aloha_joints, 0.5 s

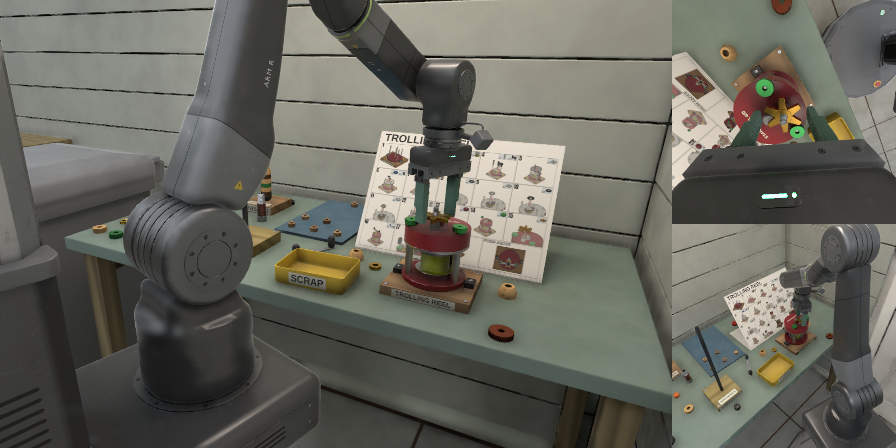R joints 3 28 91 0 61 99, 505 -85 164, 0 0 -100, -98 21 0, 65. Torso joints 362. Base. Camera -208 -483 417, 70 63 -33, 67 -74 2
[0.045, 0.488, 1.595, 0.001, 1.056, 1.732, 0.59, 0.362, 0.000, 0.000, 0.000]

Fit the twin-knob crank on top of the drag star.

[0.041, 0.449, 1.559, 0.001, 1.131, 1.728, 0.31, 0.362, 0.000, 0.000, 0.000]
